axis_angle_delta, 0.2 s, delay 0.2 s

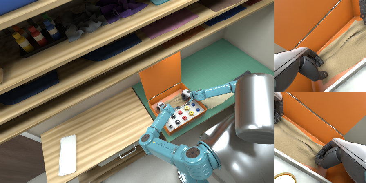R 489 -96 21, 3 11 -99, 100 -9 2, 0, tips 15 40 123, 21 53 125, 4 54 124. L 499 112 22, -3 0 -100, -100 1 3, 27, tips 15 -26 125, 21 -67 125, 4 -67 125. Base. Camera 26 399 1178, 54 -15 -83, -48 -86 -16

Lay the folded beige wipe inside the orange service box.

right position: -0.6 0.0 -0.3; rotation: -0.17 0.98 -0.08 0.2; thumb: 0.1 0.0 0.0; index: 0.0 -0.1 0.0; middle: 0.0 0.1 0.1
left position: 0.0 0.1 -0.3; rotation: 0.14 0.99 0.07 0.3; gripper: 2.8; thumb: 0.0 -0.1 0.0; index: 0.0 -0.1 0.1; middle: 0.1 -0.2 0.1
base: 0.0 0.0 0.0
